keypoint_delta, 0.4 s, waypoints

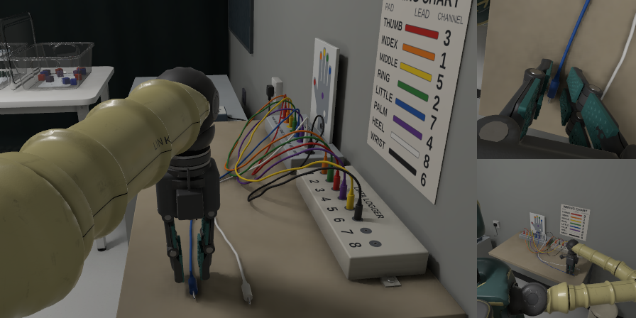R -68 382 547, 0 100 1, 98 0 18, 23. Base. Camera 1219, 0 38 92, 100 0 0

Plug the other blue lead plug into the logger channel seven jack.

R500519500502500500502499500 B500500500
